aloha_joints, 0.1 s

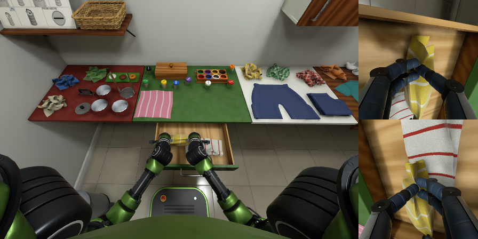R joints -34 -19 118 -42 -50 -131, 442 -81 781, 37 0 -93, -93 4 -37, 0, tips 0 -7 146, 12 5 148, -12 5 147. L joints -34 -19 117 -41 -49 -133, 442 79 775, 37 0 -93, 93 0 37, 0, tips 0 6 145, 12 -7 145, -12 -4 144. Torso joints 573. Base. Head 0 57. Camera 101 0 1565, 54 0 -84, 0 -100 0
[-0.588, -0.337, 2.041, -0.713, -0.847, -2.314, 0.00, 0.000, 0.006, 0.145, 0.012, -0.007, 0.145, -0.012, -0.004, 0.144, -0.591, -0.335, 2.057, -0.725, -0.879, -2.289, 0.00, 0.000, -0.007, 0.146, 0.012, 0.005, 0.148, -0.012, 0.005, 0.147, 0.573, 0.000, 0.000, 0.000, 0.001, 1.002]

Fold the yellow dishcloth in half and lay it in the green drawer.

[-0.616, -0.364, 2.030, -0.761, -0.834, -2.251, 0.00, 0.000, 0.002, 0.143, 0.012, 0.000, 0.142, -0.012, -0.001, 0.142, -0.615, -0.360, 2.049, -0.760, -0.871, -2.238, 0.00, 0.000, 0.002, 0.142, 0.012, -0.005, 0.144, -0.012, -0.002, 0.144, 0.573, 0.000, 0.000, 0.000, 0.002, 1.003]
